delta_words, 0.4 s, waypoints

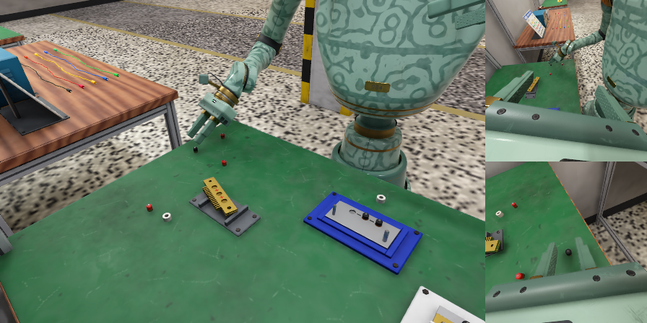R -158 440 754, -66 60 -45, -56 0 83, 33. L 309 115 516, -68 40 62, 73 30 61, 110. Camera 489, -4 58 82, 100 6 0

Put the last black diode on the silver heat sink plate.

R left 3 down 27 near 3 L right 0
